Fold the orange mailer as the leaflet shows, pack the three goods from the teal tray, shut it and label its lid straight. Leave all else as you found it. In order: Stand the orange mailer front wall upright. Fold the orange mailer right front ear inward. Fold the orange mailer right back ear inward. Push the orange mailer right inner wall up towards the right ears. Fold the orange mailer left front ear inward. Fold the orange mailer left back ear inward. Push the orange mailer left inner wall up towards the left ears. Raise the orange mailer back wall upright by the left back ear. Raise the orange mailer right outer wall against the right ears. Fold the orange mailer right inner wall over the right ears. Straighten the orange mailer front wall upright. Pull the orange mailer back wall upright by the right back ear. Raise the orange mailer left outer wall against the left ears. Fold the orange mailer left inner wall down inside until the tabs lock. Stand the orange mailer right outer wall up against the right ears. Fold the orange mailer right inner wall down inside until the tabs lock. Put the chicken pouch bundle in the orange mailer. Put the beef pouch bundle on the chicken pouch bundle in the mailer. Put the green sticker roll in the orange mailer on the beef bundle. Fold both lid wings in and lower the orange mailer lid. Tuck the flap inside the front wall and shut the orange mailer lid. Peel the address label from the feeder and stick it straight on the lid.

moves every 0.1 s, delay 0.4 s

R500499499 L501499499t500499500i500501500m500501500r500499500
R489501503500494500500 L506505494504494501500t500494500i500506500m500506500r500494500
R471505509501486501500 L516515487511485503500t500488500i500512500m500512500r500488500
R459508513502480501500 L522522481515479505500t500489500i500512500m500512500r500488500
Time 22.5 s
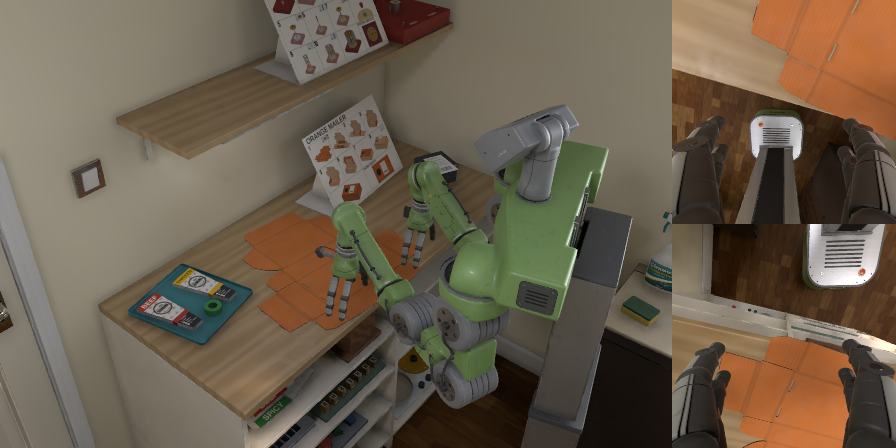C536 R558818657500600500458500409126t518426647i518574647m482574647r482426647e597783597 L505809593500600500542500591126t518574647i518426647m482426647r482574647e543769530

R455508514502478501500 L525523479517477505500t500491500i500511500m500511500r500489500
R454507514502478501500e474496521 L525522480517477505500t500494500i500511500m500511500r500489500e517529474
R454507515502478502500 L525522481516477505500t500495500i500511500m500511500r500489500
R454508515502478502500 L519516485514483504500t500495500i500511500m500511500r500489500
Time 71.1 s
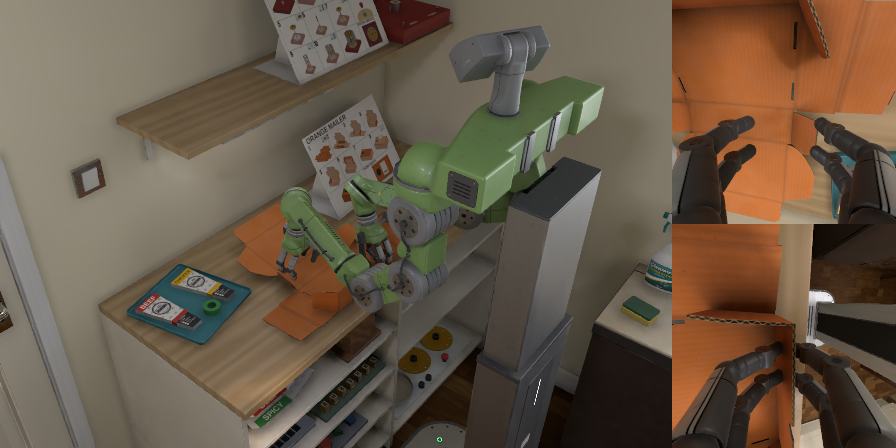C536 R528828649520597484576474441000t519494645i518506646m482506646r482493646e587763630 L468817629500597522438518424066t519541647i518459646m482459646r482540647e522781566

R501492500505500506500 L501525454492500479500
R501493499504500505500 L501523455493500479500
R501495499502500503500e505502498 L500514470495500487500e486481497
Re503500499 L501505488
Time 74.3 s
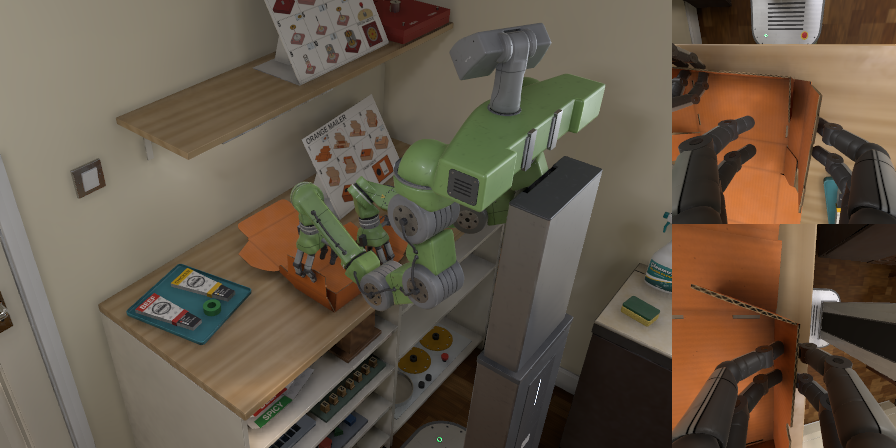C536 R528831649522596482575472441000t519494645i518507646m482505645r482492646e587765630 L485809625508599511438514423063t519538646i518459646m482459646r482541646e528774564

L513508514t501500500
L511512513
R500500499 L509515510
L506515506t500497500
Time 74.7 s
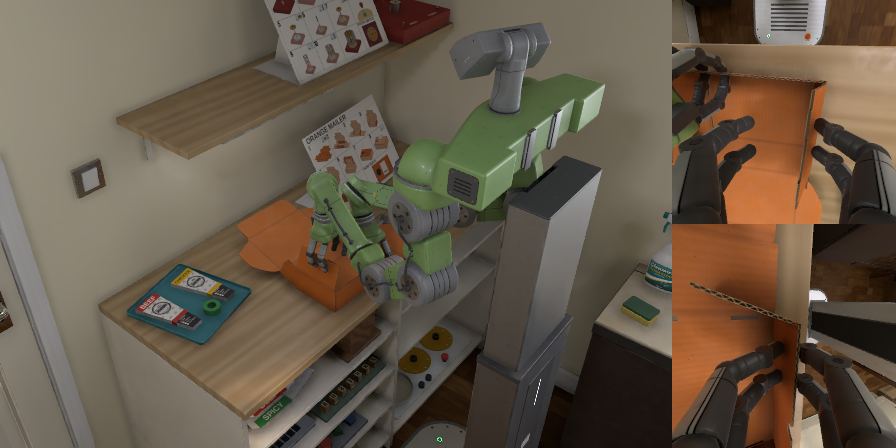C536 R528831649527594478574465442000t519494645i518507646m482505646r482492646e582763633 L493809635507599508438510422066t518541647i518459646m482459646r482541646e529774570

Rt500520489i499463473m499465474r499534479 L504511503
L501504499
L494488491t499498500r500498501
L487472483r500497501
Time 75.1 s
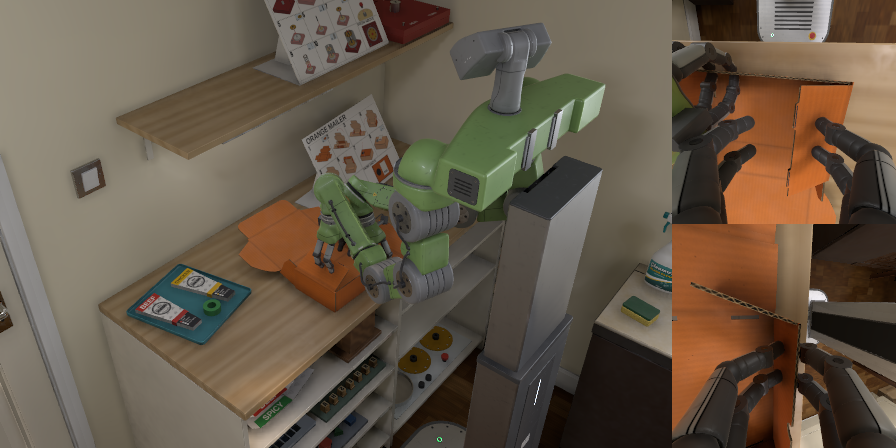C536 R528831649527594478574465442000t519494645i518507646m482505646r482492646e581763633 L497815639506599508438510422066t519542647i518459646m482459646r482542646e529777571

L484466480
L485467480r500499500
L487471482r500501499
L489476485t500500499
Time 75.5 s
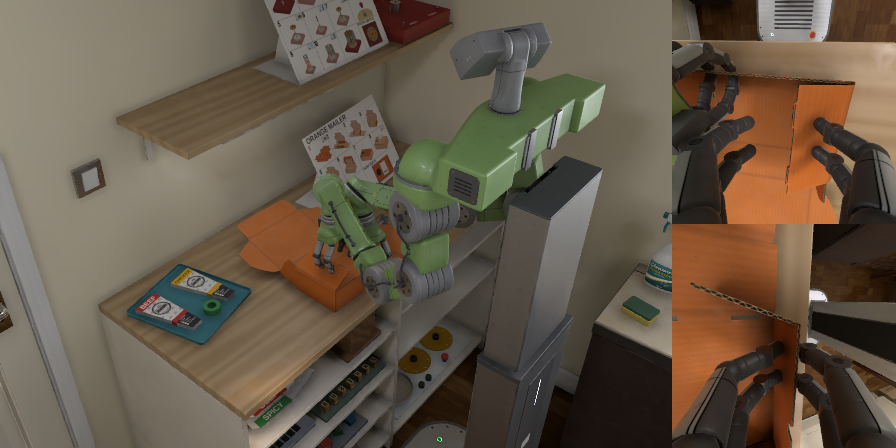C536 R528831649527594478574465442000t519494645i518507646m482505646r482492646e581763633 L495810637507599508438511423065t518540647i518459646m482459646r482541647e529775570

L494486491t500501500r500501500
L498495497
hold
hold
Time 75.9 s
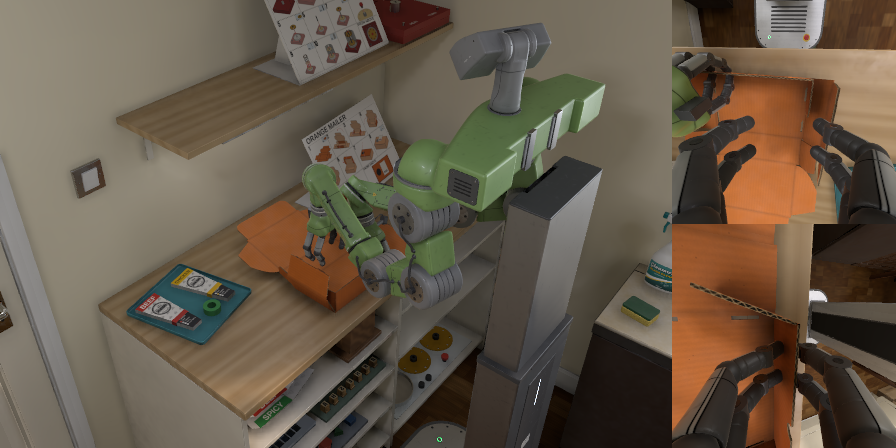C536 R528831649527594478574465442000t519494645i518507646m482505646r482492646e581763633 L489798629507599509438511423064t518539647i518459646m482459646r482541646e528766568

Re498498501 L487511508500501504500t501497500i500503500m500503500r500497500e495505507
L474522518501501507500t501492500i500508500m500508500r500492500
L468528527502501508500t500499500i500502500m500502500r500498500e487512518
L469527528502501508500t500492498i500512498m500512498r500488498
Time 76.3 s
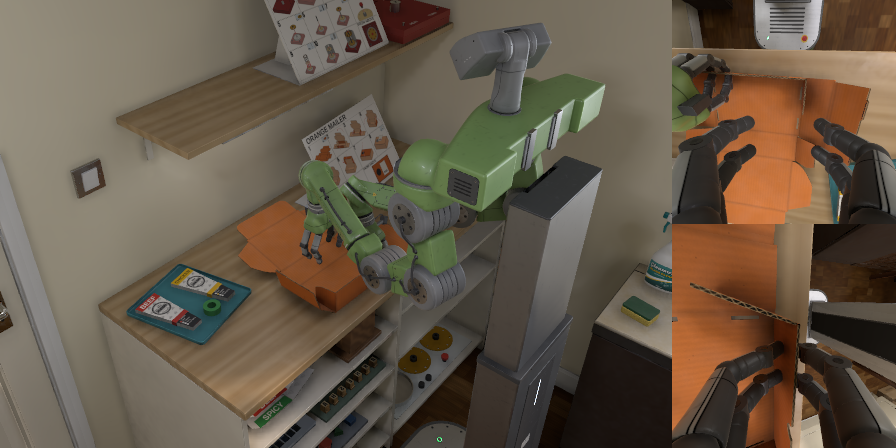C536 R528831649527594478574465442000t519494645i518507646m482505646r482492646e581763633 L488797629507599508438511423065t518541647i518459646m482459646r482541647e528765567

L469526522502501508500t500497500i500502500m500502500r500498500
L467522510502501508500t500495500i500505500m500504500r500495500
L462519491502500507500t500496500i500506500m500506500r500494500
L460518477502500507500t500486497i500521495m500521495r500478495
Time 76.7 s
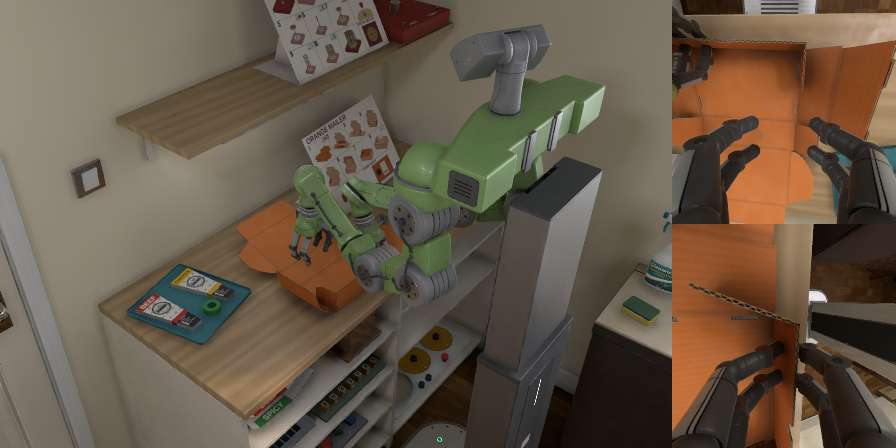C536 R528831649527594478574465443000t519494645i518507646m482505646r482492646e581763633 L476808638498600509436505424054t518536646i518465646m482465646r482535646e522769574

L473521480t500499500i500502500m500502500r500498500
L491524492i500495501m500495501r500505501
L501521500501500501500m500490503
L503516502i500495501
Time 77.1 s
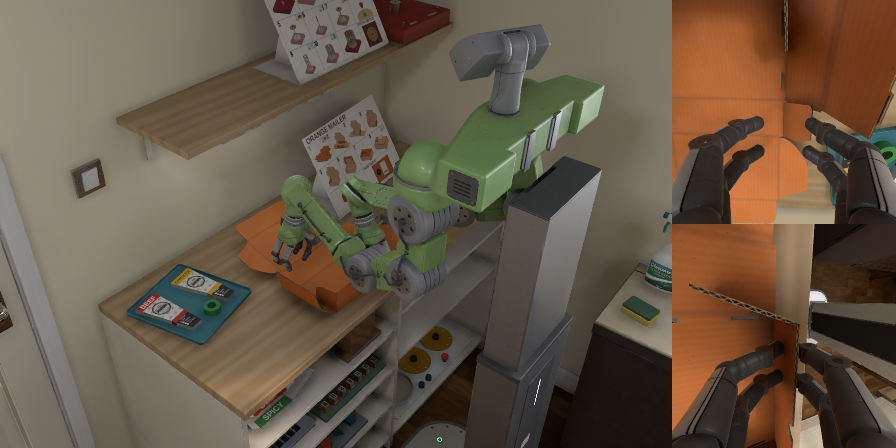C536 R528831649527594478574465443000t519494645i518507646m482505646r482492646e581763633 L461817637489599510435501424035t519527646i518475645m482475645r482525645e518772574

L502508501
hold
L501499500
hold
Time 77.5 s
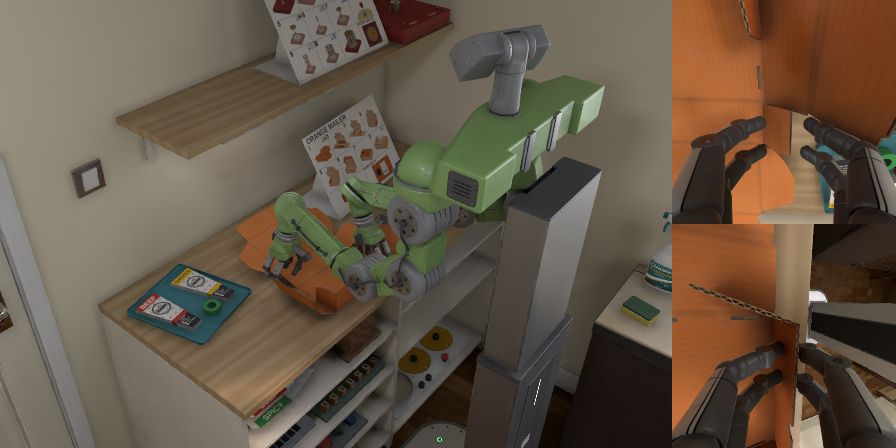C536 R528831649527594478574465443000t519494645i518507646m482505646r482492646e581763633 L458826635487599511434500425042t519529646i518471646m482471647r482529646e519776572

Lt500502500i500498500m500510500r500491500
Lm500513498r500488498
Lm500515496r500486496
Lm500514495r500486495
Lm500514494r500486494
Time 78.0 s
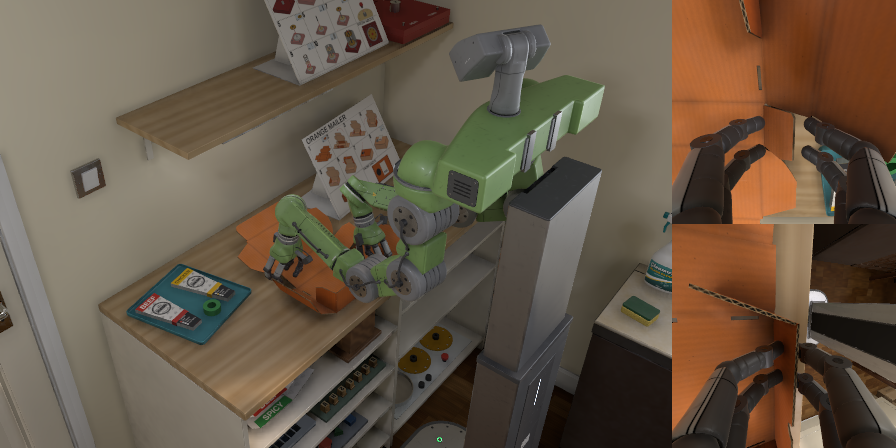C536 R528831649527594478574465443000t519494645i518507646m482505646r482492646e581763633 L459826635487598512434500425043t519529646i518471646m482471647r482529646e519776572

Lm500513494r500487494
Lm500512494r500487493
Lm500513493r500487493
Ri500463472r500534478
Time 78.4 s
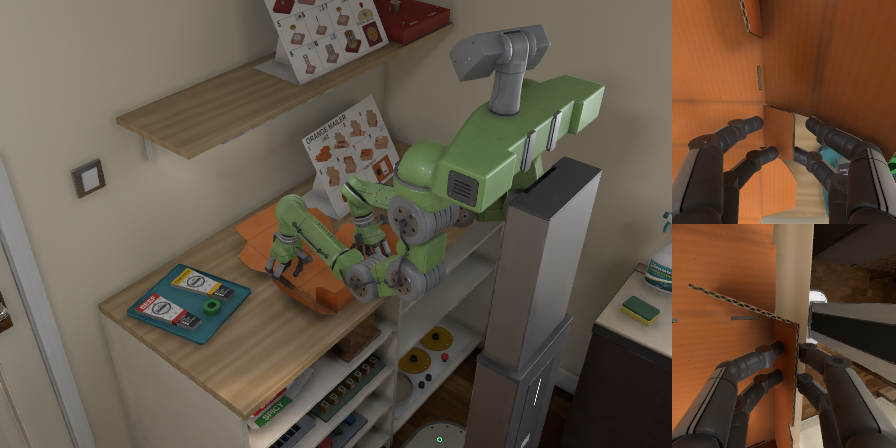C536 R528831649527594478574465443000t519494645i518507646m482505646r482492646e581763633 L459826635487598512434500425046t519531646i518469646m482490642r482511642e519776572

Lr500489494
L500499499
hold
hold
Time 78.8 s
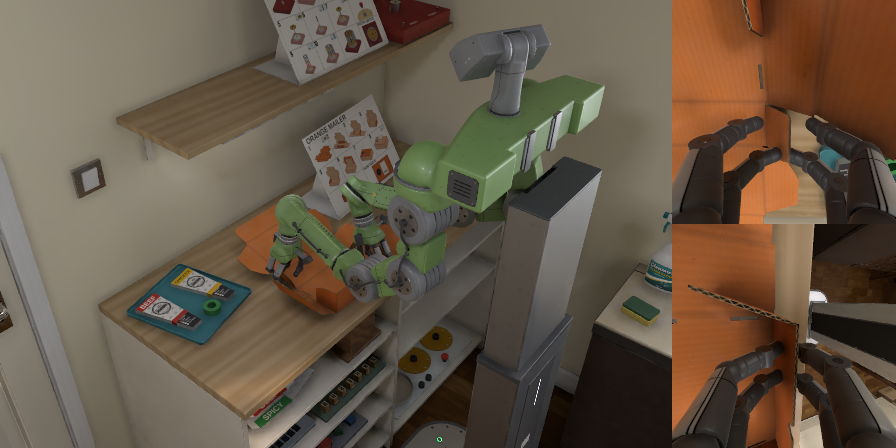C536 R527831649527594478574465443000t519494645i518507646m482506646r482492646e581763633 L459827635487598512434500425046t519531646i518469646m482491641r482508640e519776572

R502501499500501500500 L504497499
R502502499501501501500 L508494498
R502502499502502502500 L513492497
R502501499503502503500 L516492496499500500500
R502501499503503503500i500463473r500532480 L518493496499500499500
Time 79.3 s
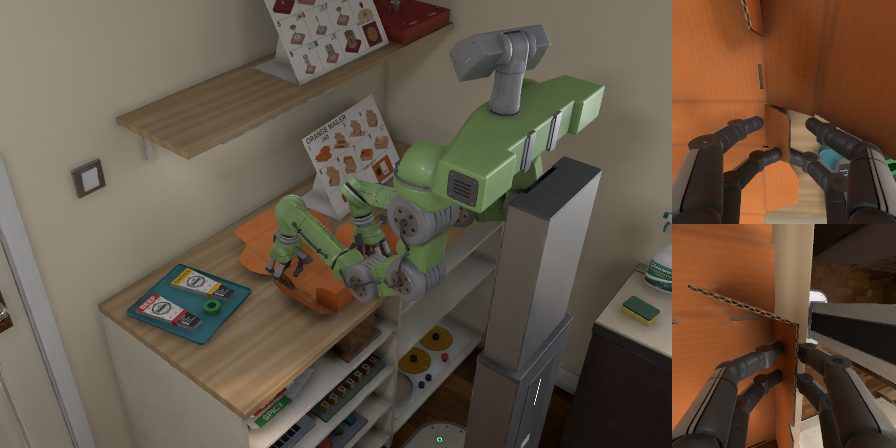C536 R527831649527594478574465443000t519494645i518507646m482506646r482492646e581763633 L459826635487598512434500425046t519531646i518469646m482491641r482508640e520776572

R502501499503503504500 L519495496498500498500
R501502499503503504500 L519496495498500498500
R501502499504502504500 L518498493498500498500
R501501499504501504500 L516500492498500498500
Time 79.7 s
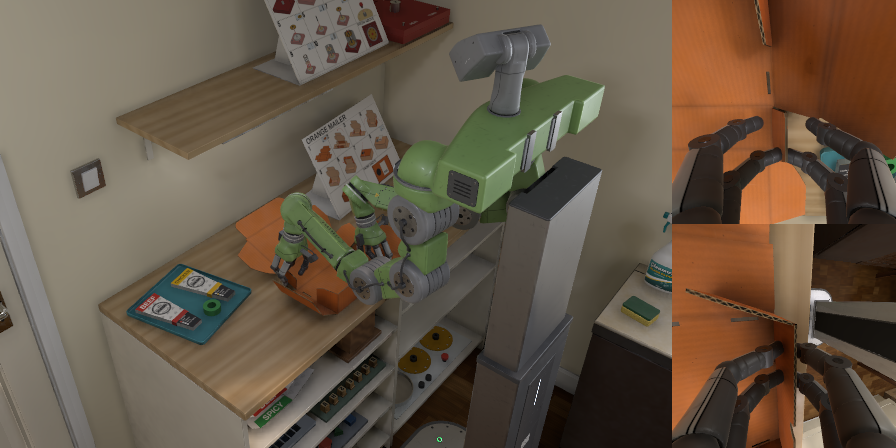C536 R528831649523595481574470440000t519494645i518507646m482507646r482494645e585764631 L464824634487599511434500425046t519531646i518469646m482492641r482507639e523777570

R501501500503501504500t500521488i500464474r500530482 L514502494498500498500
L509502496
hold
hold
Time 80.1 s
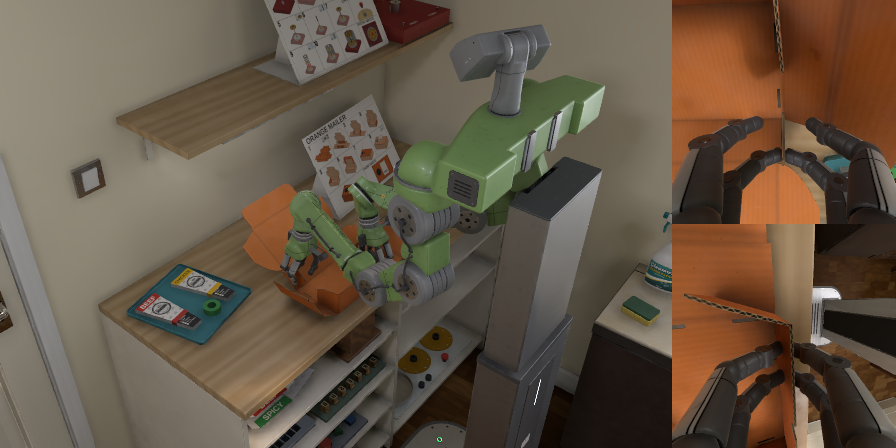C536 R528831649518597485574477437000t519494645i518506645m482507646r482495645e588766630 L471823632489599509434500425046t519531646i518469646m482493641r482507639e525777569

hold
L503501497500495500500
L506502494500491500500
L508503489500493499500
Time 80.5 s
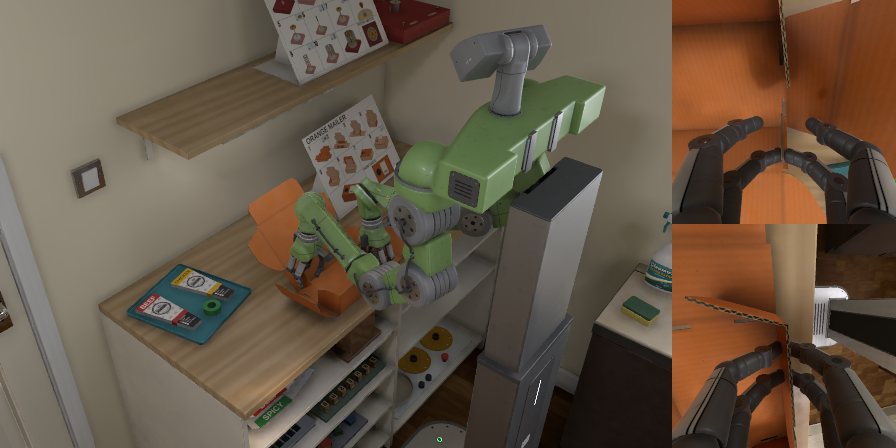C536 R528831649514598488575481437000t519493646i518506645m482507646r482495646e591767629 L474823631491599508434500425046t519531646i518469646m482493640r482507639e527777567

L509505487499498498500
L510507486498500498500
L511509488498500498500
L512510490498500497500
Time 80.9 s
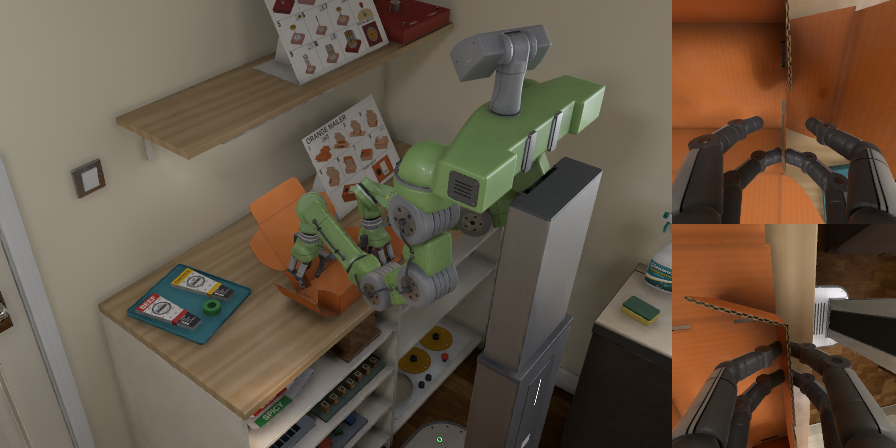C536 R528831649514598487575481437000t519493646i518506645m482507646r482495646e591767629 L475823629490599507440500420046t519531646i518469646m482493640r482507639e529778565

Rt500522487i500466475m500462473r500530481 L511511491498500497500
L509511492498500498500
L507510494498500498500
L505508496
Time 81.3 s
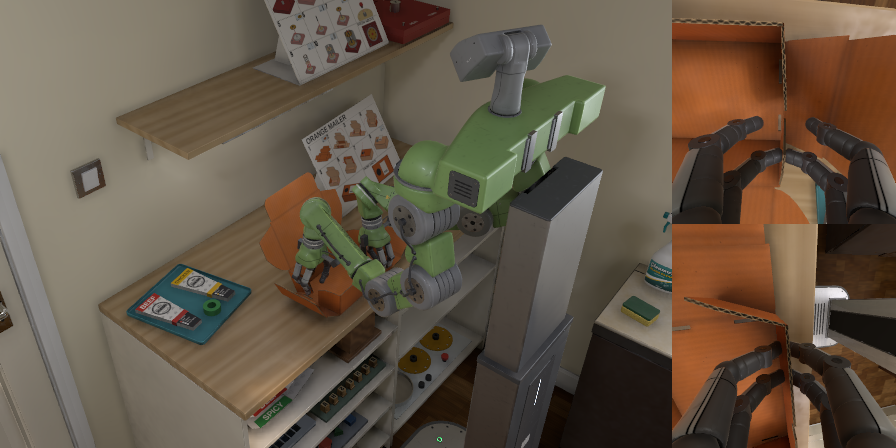C536 R528831649514598488575481437000t519493646i518505645m482508646r482495646e591767629 L479825625492600506441500419046t519531646i518469646m482493640r482507639e531779563

L503506497
hold
L501503499
hold
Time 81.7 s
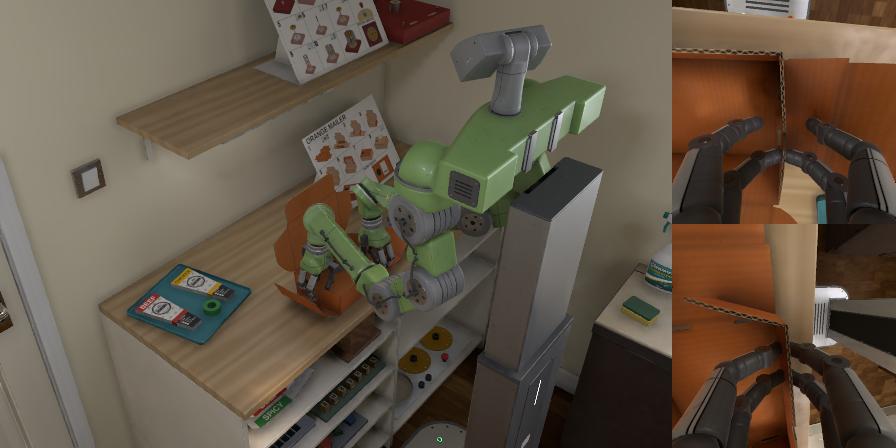C536 R528831649514598488575481437000t518493646i518505645m482507646r482495646e590767629 L483829622495600504441500420046t519531646i518469646m482493640r482507639e533780560

hold
L501504499
L502505498
L502505498
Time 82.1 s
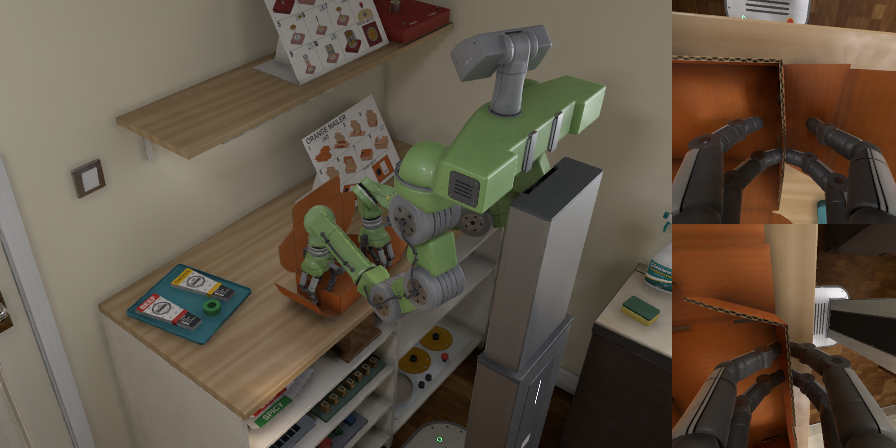C536 R528831649514598487575481437000t518493645i518505645m482507646r482495646e590767629 L483830622495600504441500420046t519531646i518469646m482493640r482507639e533780560

hold
hold
hold
Lt500487500i500509501m500510496r500490496
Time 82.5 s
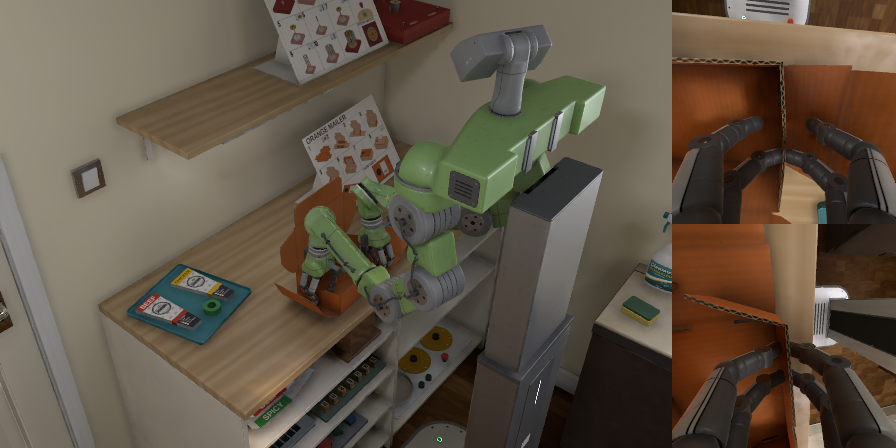C536 R528831649514598487575481437000t518493645i518505645m482507646r482495646e590767629 L484830621495600504441500420046t519531646i518469646m482493640r482507639e534781560

Lt500483499i500509500
Lt500479495i500510500
Lt500479493i500511499m500511496
Lt500481493i500510499
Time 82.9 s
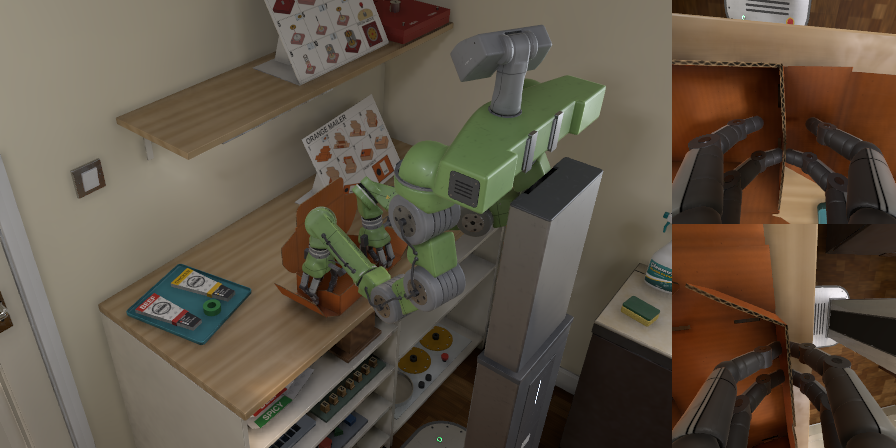C536 R528831649514598487575481437000t518493645i518505645m482507646r482495646e590767629 L484831621495600504441500420045t519531646i518469646m482493640r482507639e534781559

Lt500483494i500511499
Ri500467476m500462472 Lt500485494i500511498r500489496
L500503499t500485494i500512496
hold
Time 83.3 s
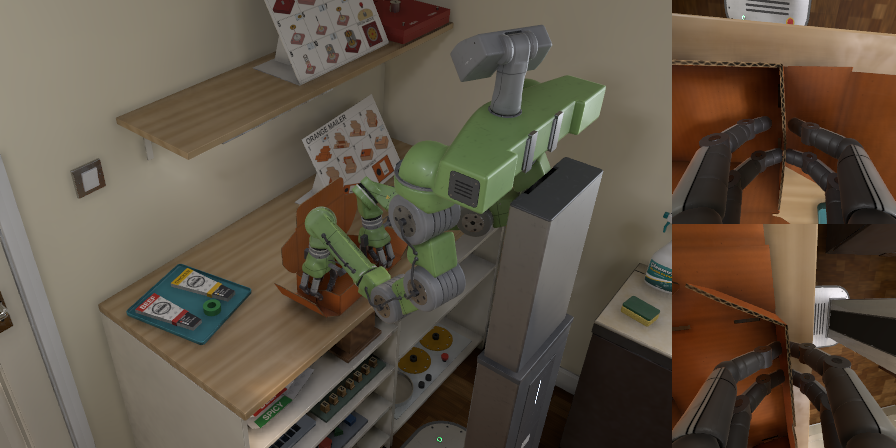C536 R528831649514598488575481437000t518493645i518505645m482507646r482495646e590767629 L484830621495600504441500420007t519505641i518482646m482493640r482507639e534781559

Lt500492493
Lt500491491i500515495
Lt500490489
Lt500487487
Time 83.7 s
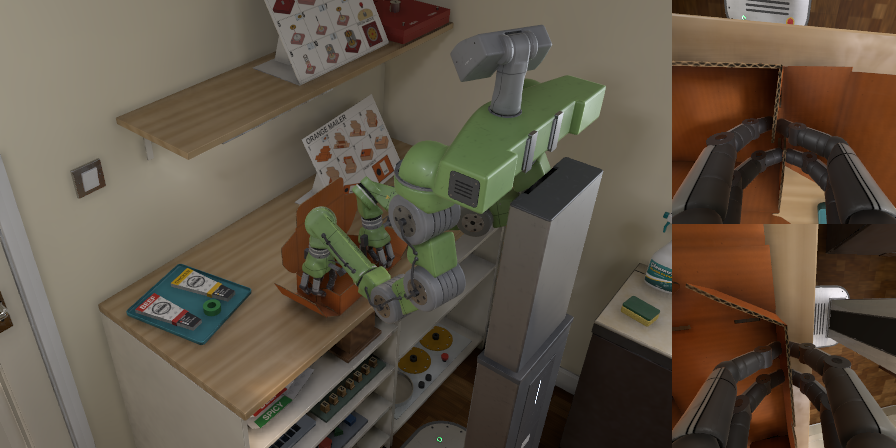C536 R528831649514598488575481437000t518493646i518505645m482507646r482495646e590767629 L484830621495600504440500420000t518496641i518482648m482493640r482507640e534781559

Rt500515492i500477486m500473484r500520489 Lt500485487
Rt500504498i500494497m500493497r500505498 Lt500483487
Rt500499500i500501500m500501500r500499500
Rt500499500i500501500m500501500r500499500
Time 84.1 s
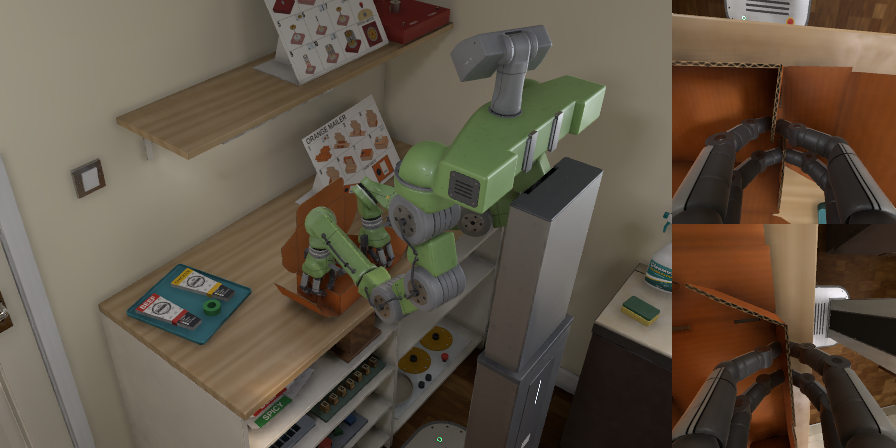C536 R528831649514598488575481437000t518493645i518505645m482507646r482495646e590767629 L484830621495600504440500420000t518496639i518482647m482493640r482507640e534781559

Rt500498500i500501500m500501500r500498500
R500501500t500497500i500501500m500501500r500498500
Rt500492500i500507500m500506499r500490500
Rt500487500i500514500m500513499r500485500
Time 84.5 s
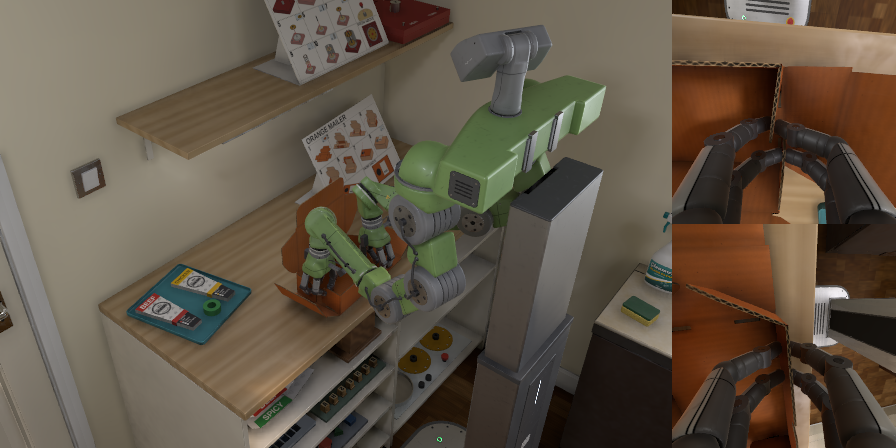C536 R528831649514598487575481436001t518491646i518508646m482510647r482493646e590767629 L484830621495600504440500420000t518494638i518481647m482493640r482507640e534781559

Rt500483501i500518501m500516500r500482501
Rt500482501i500520501m500518501r500481501
Rt500482500i500519500m500518500r500481500
Rt500488500i500515500m500514500r500485500
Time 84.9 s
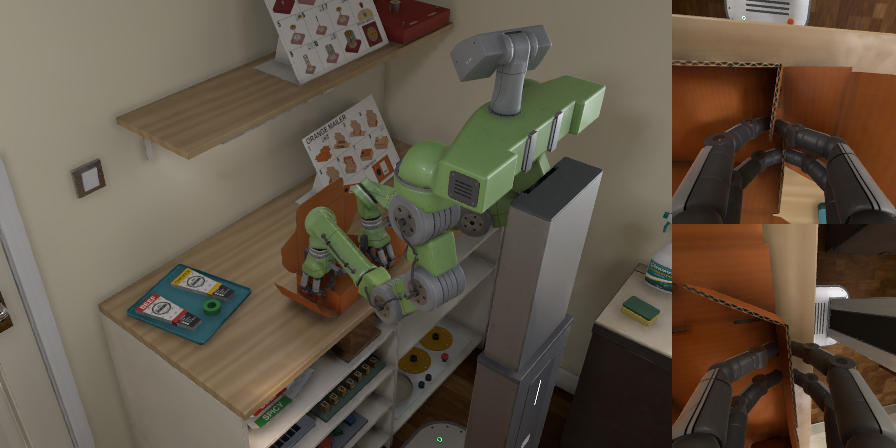C536 R528831649514598487574481436015t518483646i518514646m482516646r482485646e590767629 L484830621495600504440500420000t518494638i518481647m482493640r482507640e534781559

Ri500509500
hold
hold
hold
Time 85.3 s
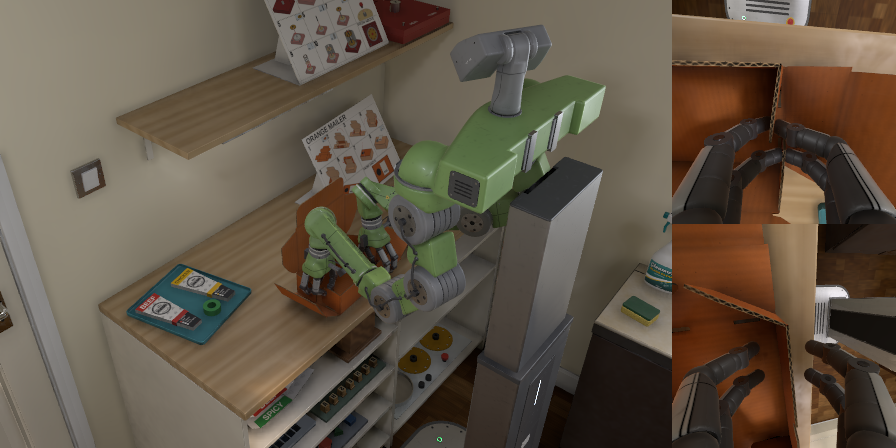C536 R528831649514598487574481436059t518461646i518536647m482536647r482464647e590767629 L484830621495600504440500420000t518494638i518481647m482493640r482507640e534781559

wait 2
R501499500
hold
R500492499501501501500
R501473499505502505500 L500506499
R502457503507507507500 L500508499
R504454512504516505500 L500509499
R506460522500524501500 L500511499
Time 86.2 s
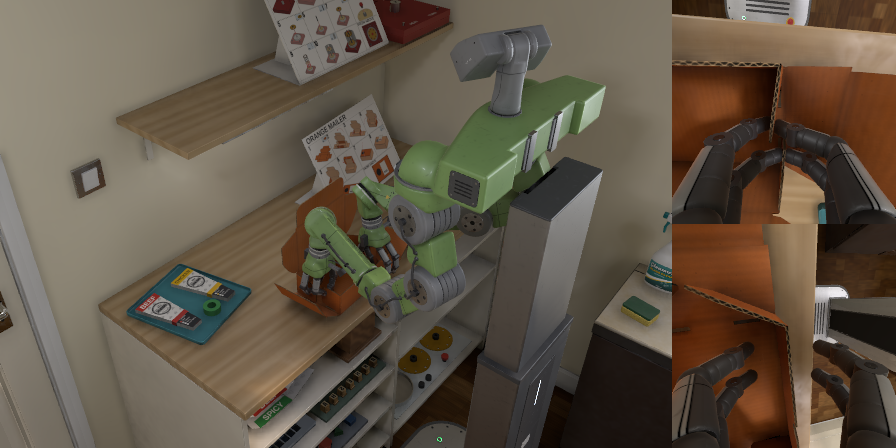C536 R528831649514598487574481436065t518460647i518540647m482540647r482460647e591766629 L484830621495600504440500420000t518494638i518481647m482493640r482507640e534781559

R507466532498528499500e494491510 L500512499e500501500
R507471536498529499500 L500513499
R507475536498529499500
R507479532498529499500
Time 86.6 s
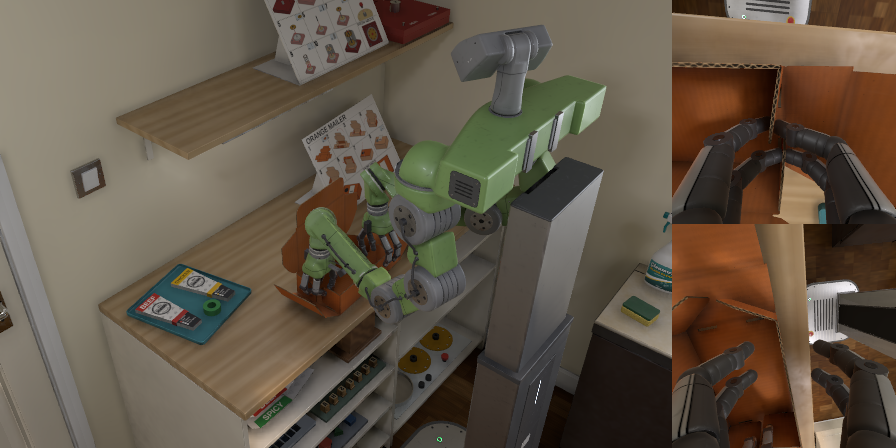C536 R529814652505600492564491424065t518460647i518540647m482540647r482460647e595762628 L484831621495600505440501420000t518494638i518480647m482493640r482507639e534781559

R507483531498529499500
R507486530498528499500
R507491530499528499500
R506496529499529499500
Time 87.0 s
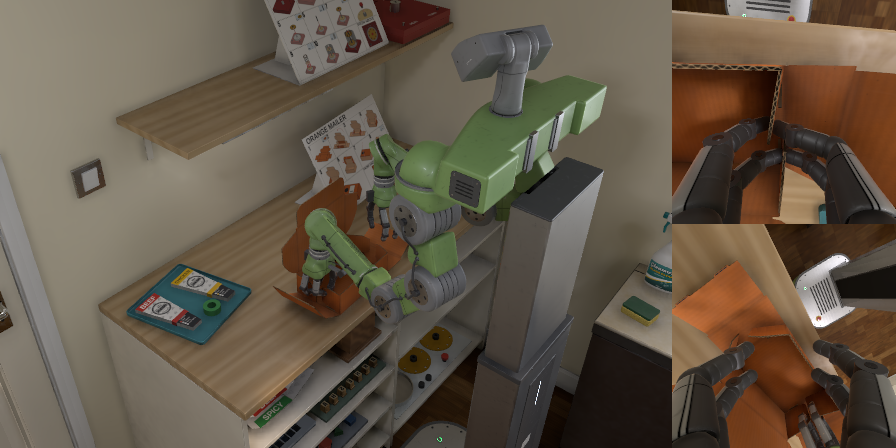C536 R532803666501599488527488405065t518460647i518540647m482540647r482460647e592758633 L484832622495600505440501420000t518493637i518480647m482494640r482507639e534781559

R506501529498529499500
R506504530498528500500e498502513
R507507530499528500500e500502512 Le500499500
R506508526499525500500e500504510
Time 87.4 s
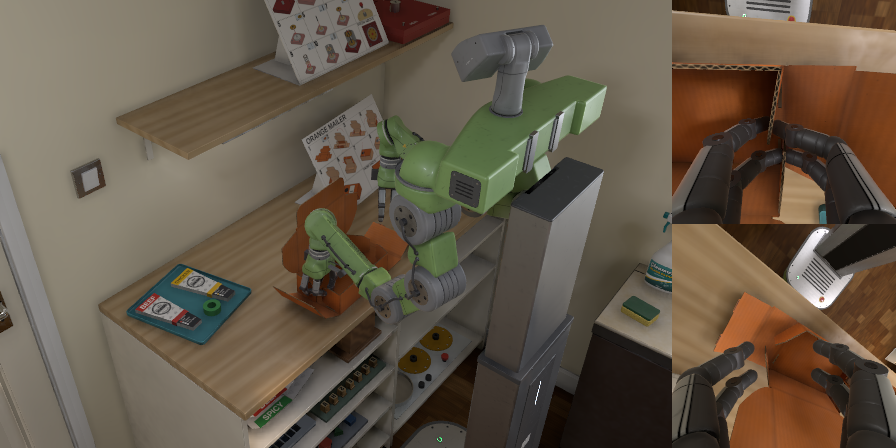C536 R535797679496599486486485402065t518460647i518540647m482540647r482460647e591757638 L484832622495600505440501420000t518493637i518480647m482494640r482507639e534781559

R503506515500515500500e500503506
Re500500501
L500511498
hold
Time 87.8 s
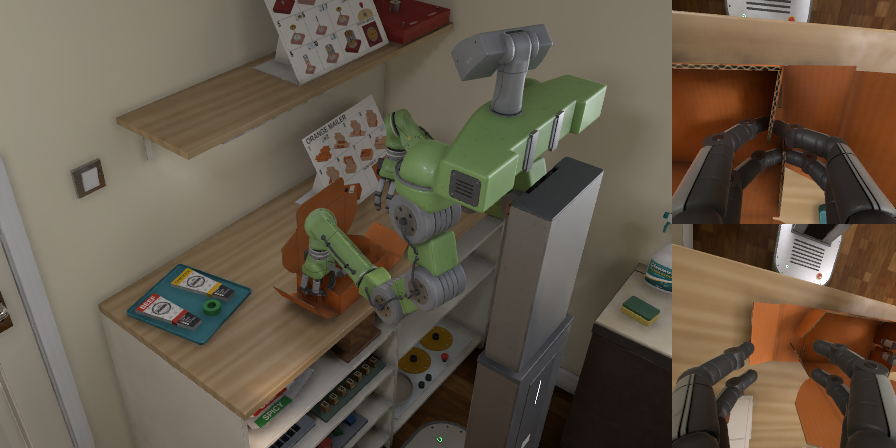C536 R537799691491598485448482416065t518460647i518540647m482540647r482460647e590759644 L484832622495600505440501420000t518493637i518480647m482494640r482507639e534780559

hold
hold
R498500501
R497501501
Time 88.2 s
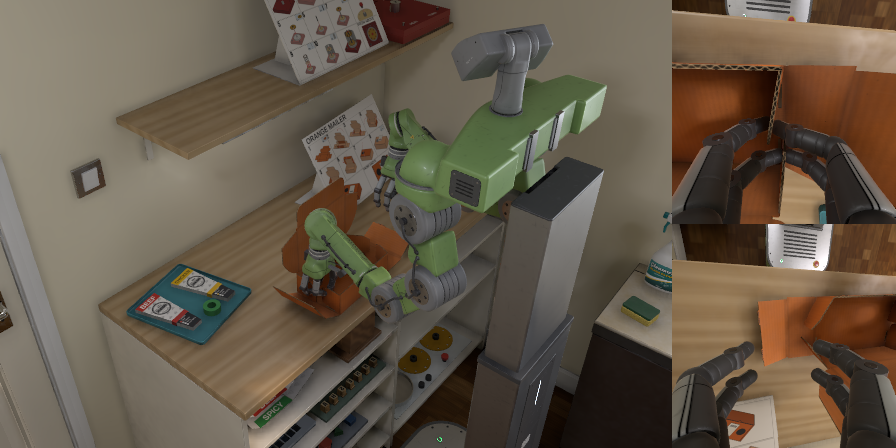C536 R538800693489598486441482421065t518460647i518540647m482540647r482460647e590759644 L484832622495600505440501420000t518493637i518480647m482494640r482507639e534780559

hold
hold
Rm500501500
R499504501499500500500t500494500i500506500m500506500r500494500
R499509502498500501500t500488500i500512500m500512500r500488500
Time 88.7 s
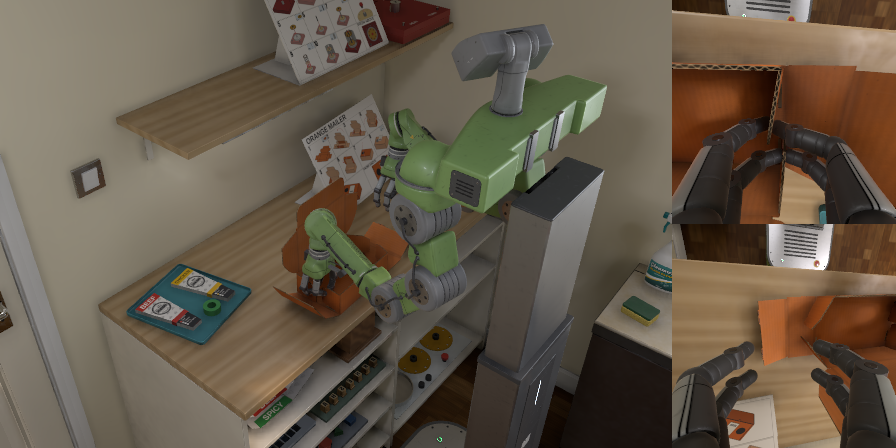C536 R538800694489598486441483421065t518460647i518540647m482540647r482460647e590759644 L484832622495600505440501420000t518493637i518480647m482494640r482507639e534780559

R500511502498500501500t500489500i500512500m500512500
R500511502498500501500
R499511502498500502500m500503500
R499512502498500502500i500501500r500498500
R500512502498500501500
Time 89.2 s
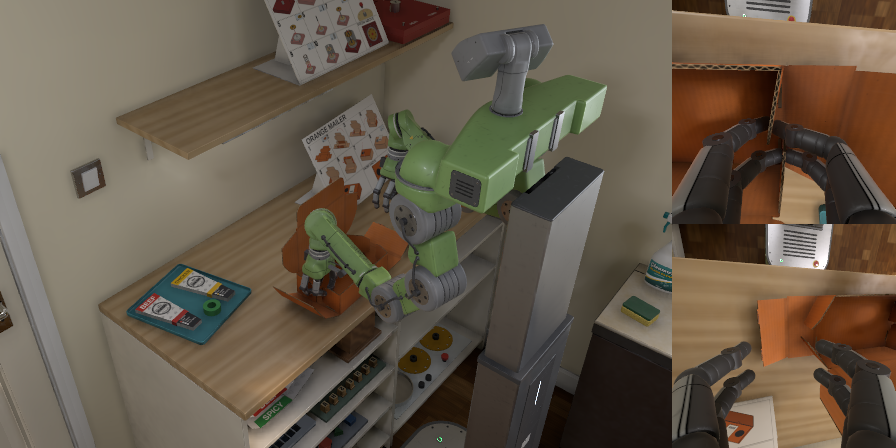C536 R537803694489598484442481421081t518451647i518548647m482548647r482452647e590760645 L484832622495600505440501420000t518493637i518480647m482494640r482507639e534780559

R500514502499500501500
R499528502499500501500
R499544500
R498551498498500501500
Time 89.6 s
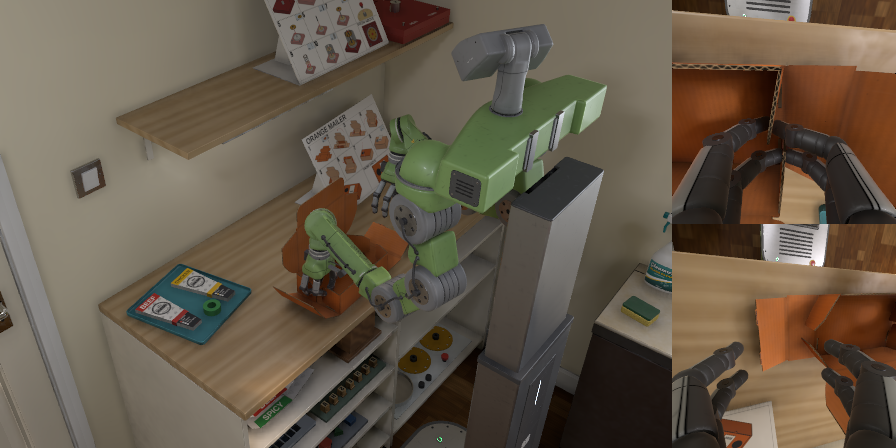C536 R537807694487597482442477422089t518448647i518553647m482553647r482448647e590762646 L484832622495600505440501420000t518493637i518480647m482494640r482507639e534780559

R497548497498500502500
R497537497498500503500
R496526495
R488513486499500501500
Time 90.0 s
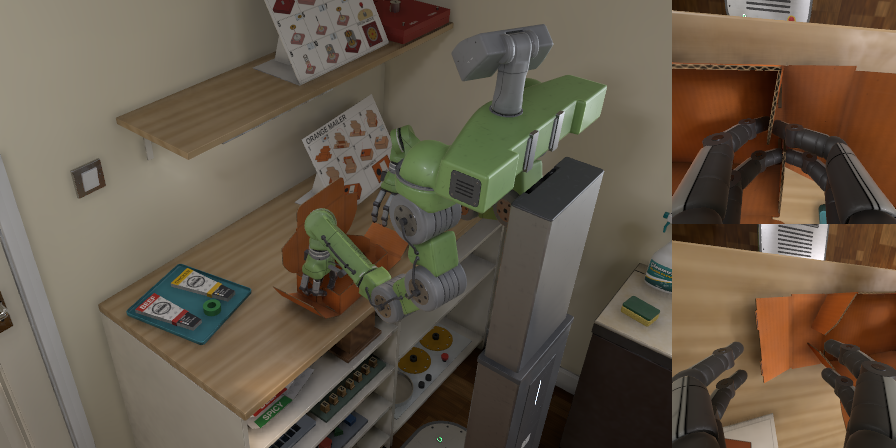C536 R538818695486597480442475422090t518447647i518553647m482553647r482447647e590768646 L484832622495600505440501420000t518493637i518480647m482494640r482507639e534780559

R481505476
R478501471
R479501472r500501500
R485500480501500500500
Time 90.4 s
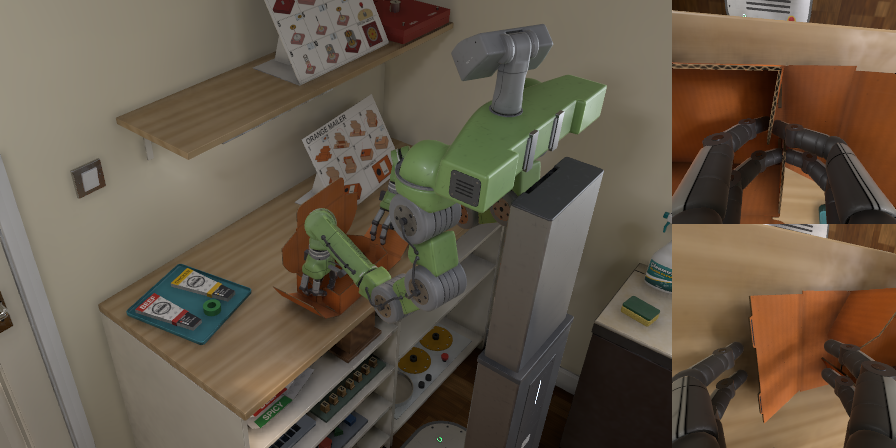C536 R536835693483596477443471423090t518447647i518553647m482553647r482447647e591775645 L484832622495600505440501420000t518493637i518480647m482494640r482507639e534780559

R491497489502500498500i500503499r500502500
R495491493508500493500
R496482494514500488500i500505499m500502499r500504500
R496479494519500485500
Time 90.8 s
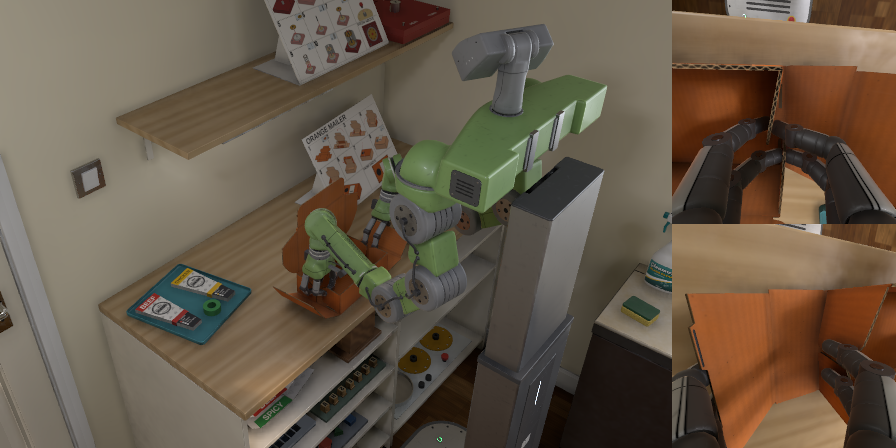C536 R528835683483596477443471423088t518447646i518551647m482552647r482445646e591776640 L484832622495600505440501420000t518492637i518479647m482494640r482507639e534780559

R495481494520500484500i500505499m500502499
R495484494518500486500
R494484494514500489500m500503500r500500501
R492484491508500493500i500502500
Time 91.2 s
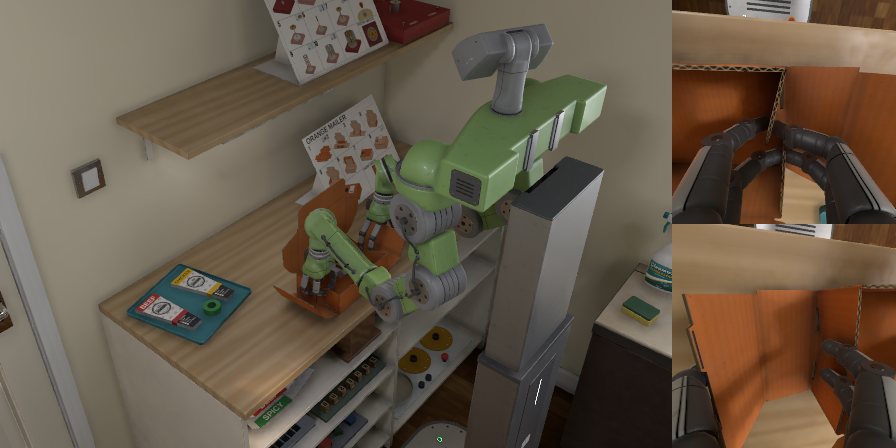C536 R527831681491599488441485420088t518447647i518551647m482552647r482446646e590775638 L484832622496600504441501420000t518492636i518479648m482494640r482507639e534780559

R489481487502500498500r500499500
R484472480493500505500
R480465475486500511500i500500501m500501500
R478470472485500511500i500498500m500499500
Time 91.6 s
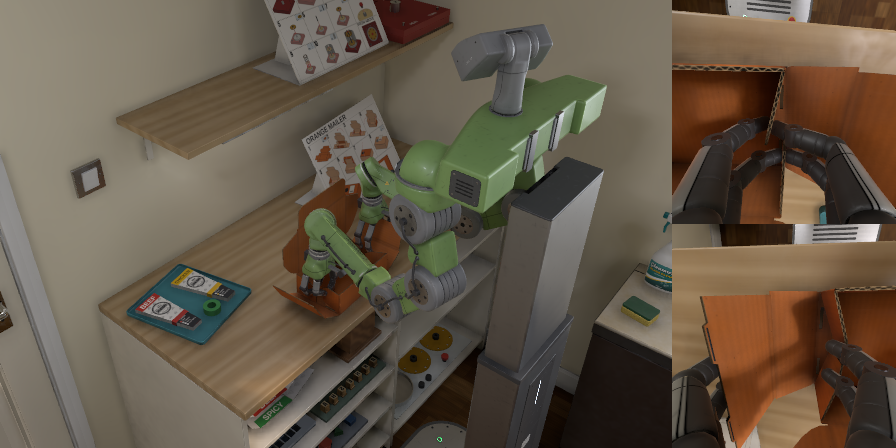C536 R526823679511598515442519421092t518447647i518555646m482553646r482448647e585771634 L484832622496600505441501420000t518492636i518478648m482493640r482507639e534780559

R478482472488500509500
R479491474491500506500i500498500
R481497476493500505500m500499500
R484502480
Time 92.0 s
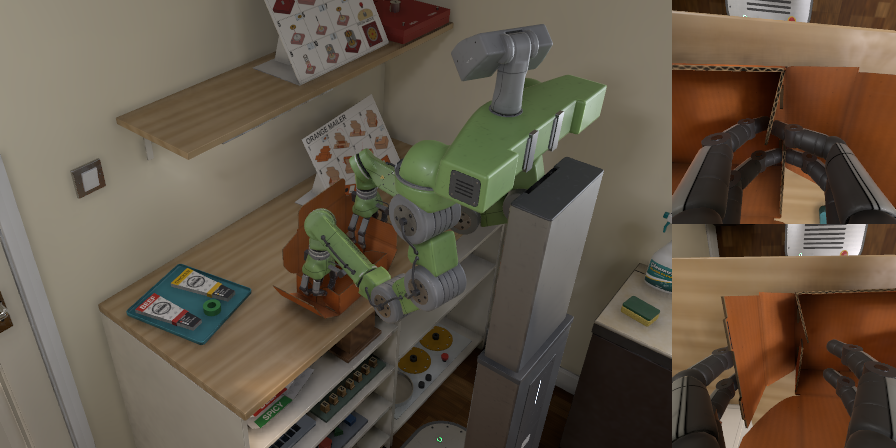C536 R519811670502600504441505420093t518447647i518556647m482555646r482447646e583767634 L484832622496600505440501420000t518492636i518478648m482493640r482507639e534780559

R486506483498500501500
R488509485
R490513487r500501501
R491516489e499504497
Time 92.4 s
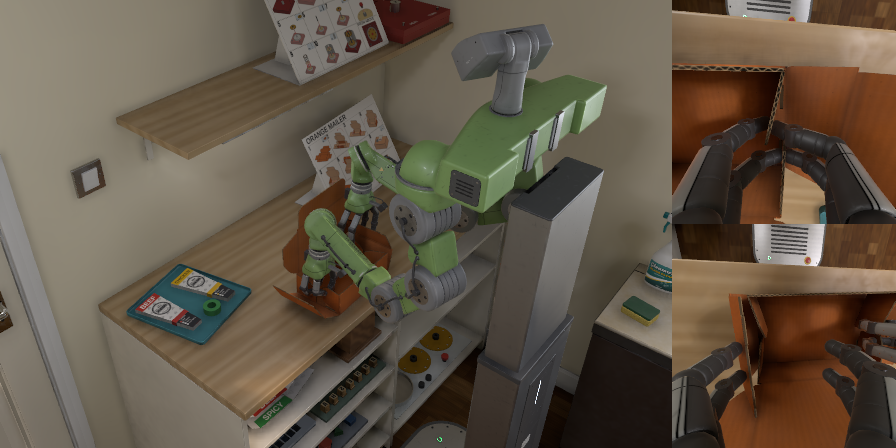C536 R511808659494600492441490420091t518446647i518553646m482554646r482446646e581768634 L484832622496600505441501420000t518492636i518478648m482493640r482507639e534780559

R493517492t500502500r500502501e500500498 Le500506500
R496512496r500503500
R500504500r500504500
R506487508r500505500e504498502
